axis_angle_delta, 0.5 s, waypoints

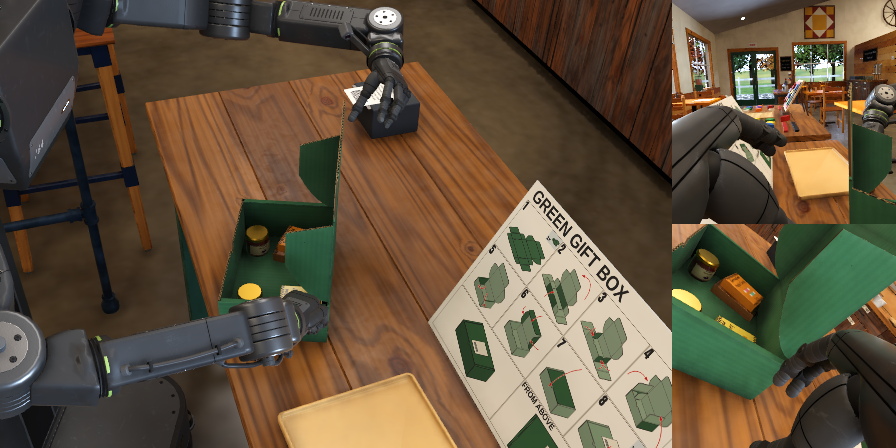R 515 -206 883, 6 20 -98, 31 93 21, 44, tips 13 11 104, 20 68 106, 5 68 105, -8 34 56, -18 33 50. L 598 155 1032, -38 -68 -63, -57 70 -42, 81, tips 12 7 104, 20 -87 105, 5 -88 105, -8 -34 56, -18 -32 50. Base. Camera 604 -988 1759, -4 76 -64, 100 7 3

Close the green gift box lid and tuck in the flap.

right position: 0.0 0.0 0.0; rotation: -0.37 0.93 -0.06 0.1; gripper: 4.5; thumb: 0.0 0.0 0.0; index: 0.0 0.0 0.0; middle: 0.0 0.0 0.0; ring: 0.0 0.0 0.0; little: 0.0 0.0 0.0
left position: -1.2 -12.2 3.6; rotation: -0.19 -0.86 -0.48 22.6; gripper: 5.1; thumb: 0.0 -1.6 0.1; index: 0.0 1.5 0.1; middle: 0.0 1.6 0.0; little: 0.0 0.0 0.0
base: 0.0 0.0 0.0
